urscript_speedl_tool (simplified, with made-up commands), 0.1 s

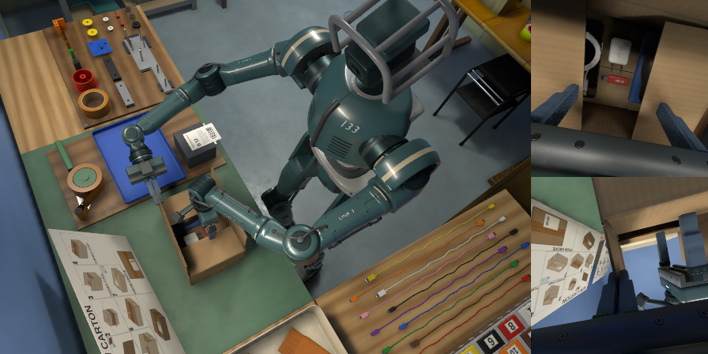R -202 1100 517, 43 32 -84, 89 0 45, 3. L -65 1157 486, 0 100 1, -43 0 90, 110. Base. Camera 1268, 9 87 49, 99 -11 0

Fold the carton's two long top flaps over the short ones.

right: speedl(in_tool([0.001, 0.039, -0.004, 0.23, -0.01, -0.65]), a=5)
right: rq_move(255)
left: speedl(in_tool([0.000, 0.000, 0.000, 0.00, 0.00, 0.00]), a=5)
left: rq_move(0)
set_base([0.000, 0.000, 0.00])
